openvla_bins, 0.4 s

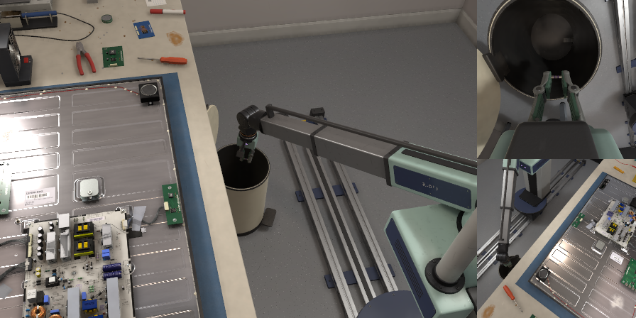R 30 -6 2064, -4 65 76, 96 24 -15, 19. Camera 1976, 4 -65 -76

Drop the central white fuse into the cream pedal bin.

127 138 140 128 128 128 117
